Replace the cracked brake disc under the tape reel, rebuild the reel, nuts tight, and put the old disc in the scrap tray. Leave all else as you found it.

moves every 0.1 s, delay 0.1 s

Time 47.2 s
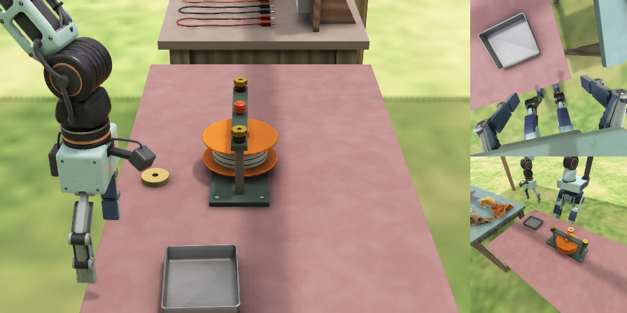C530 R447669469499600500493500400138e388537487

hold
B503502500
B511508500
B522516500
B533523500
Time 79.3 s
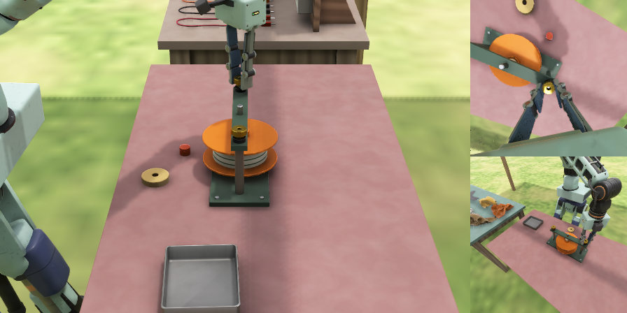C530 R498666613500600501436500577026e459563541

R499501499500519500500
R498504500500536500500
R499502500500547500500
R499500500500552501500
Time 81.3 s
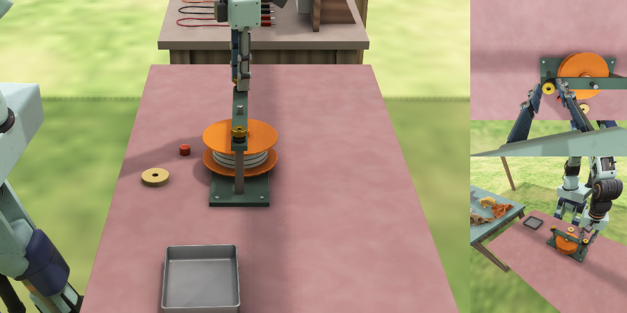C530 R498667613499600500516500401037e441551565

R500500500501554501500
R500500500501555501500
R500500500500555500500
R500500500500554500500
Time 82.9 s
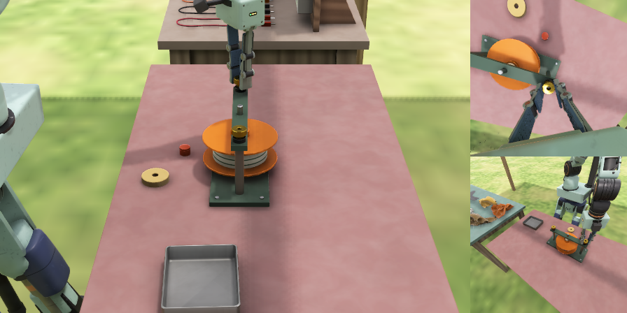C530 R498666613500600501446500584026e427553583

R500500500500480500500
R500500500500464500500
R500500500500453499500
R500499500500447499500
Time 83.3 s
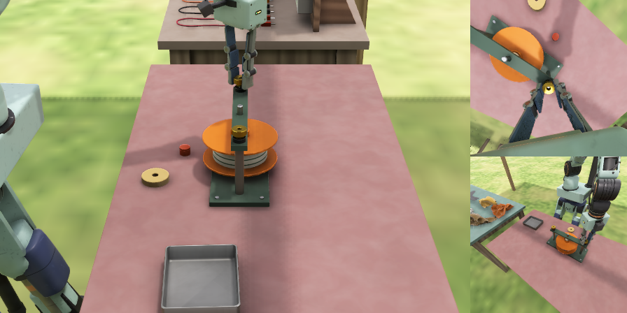C530 R498666613500600501419500559025e429552581

R500499500500445499500
R500499500500445499500
R500499500500446499500
R500499500500446498500
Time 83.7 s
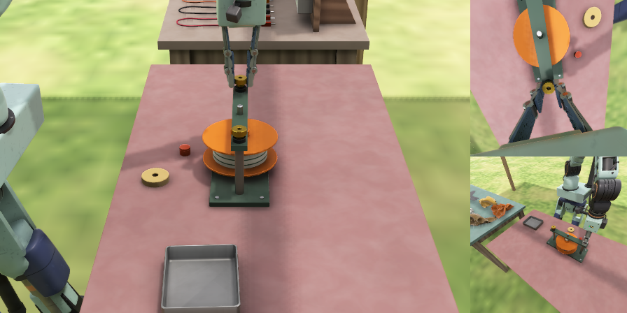C530 R498666613499600500402499481025e433551575

R500498500501444498500
R500498500501444499500
R500498500501445499500
R500498500501446499500
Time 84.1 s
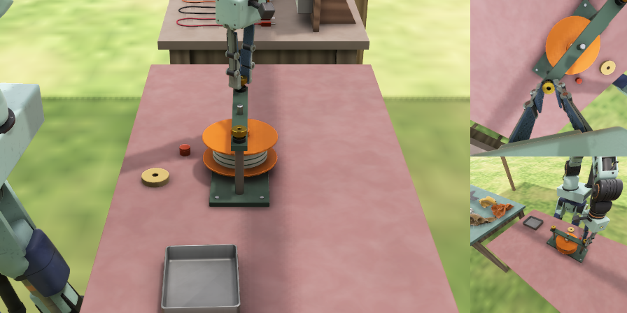C530 R498666613499600500448499415025e437551570

R500500500500445499500
R500500500500444500500
R500500500500445500500
R501500500500446500500
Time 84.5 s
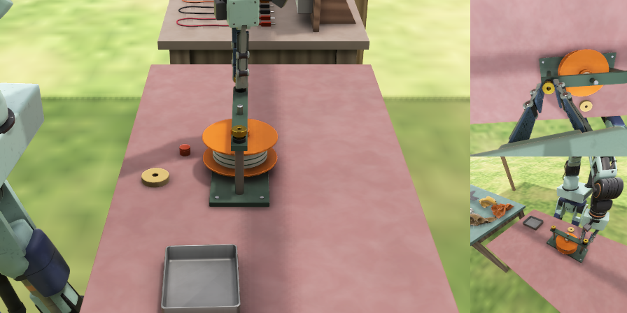C530 R498666613499600500528500404025e440551564

R500500500500445499500
R500499500500445499500
R500499500500445500500
R500500500499445500500
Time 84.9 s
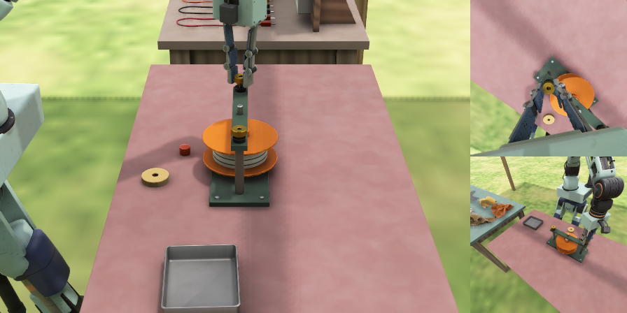C530 R498665613500600499590500456025e444552559

R500500500500446500500
R500500500500446500500
R500500500500446500500
R500500500500445500500
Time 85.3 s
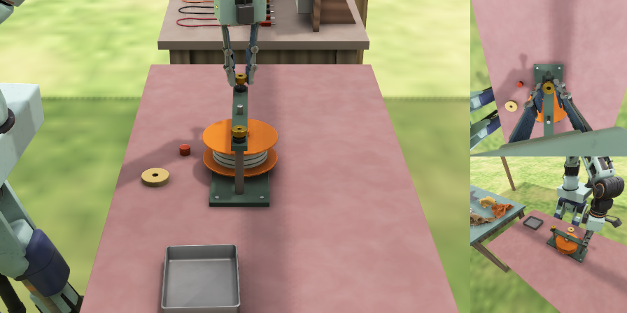C530 R498665613500600499594500535025e448554554

R500499500500445500500
R500499500500446499500
R500500500500446499500
R500500500500445500500e512510484
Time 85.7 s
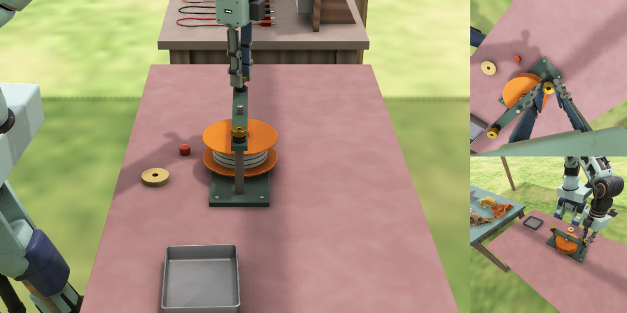C530 R498665613501600500537500593025e452556549

R500500500500446500500
R500500500500446500500
R499500500500453500500
R500499500500463500500
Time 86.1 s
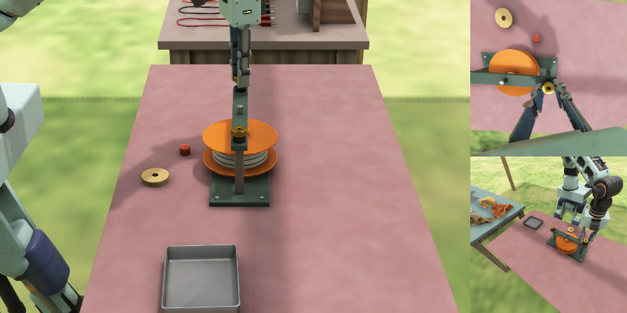C530 R498665613501600500459500591025e457560543

R500500500500478500500
hold
R500500500
hold
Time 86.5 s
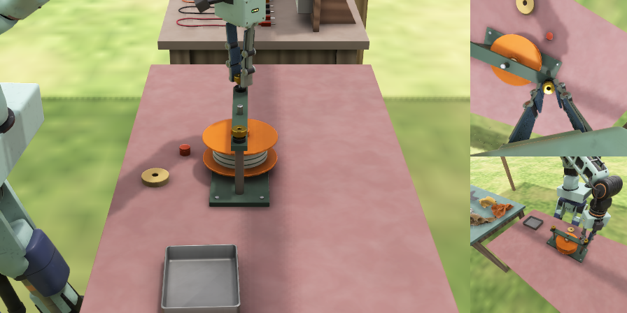C530 R498665613501600501436500577025e458562541

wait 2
R500493501500504500500
R499487503500509500500
R498486509500514500500
R498490516500517500500
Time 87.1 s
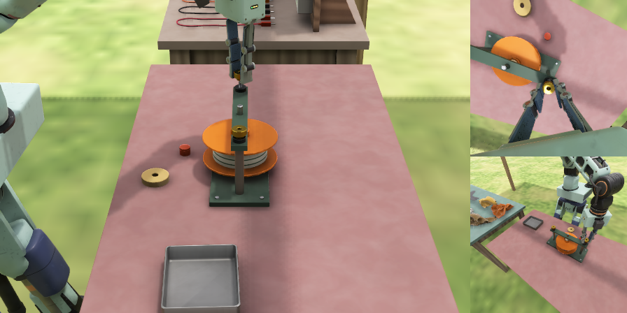C530 R498662614501600501442500581025e457561541

R498494521500518501500
R498498523500518500500
R497502522500518500500
R497503522500518500500
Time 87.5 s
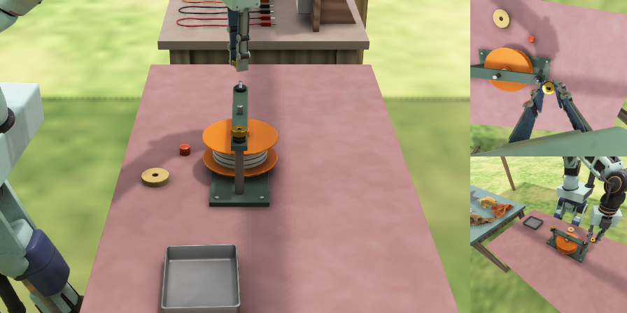C530 R497659622501600500465500594025e456561549

R498504522500518500500
R498506523501518500500
R498508521501518499500
R498510520500518499500
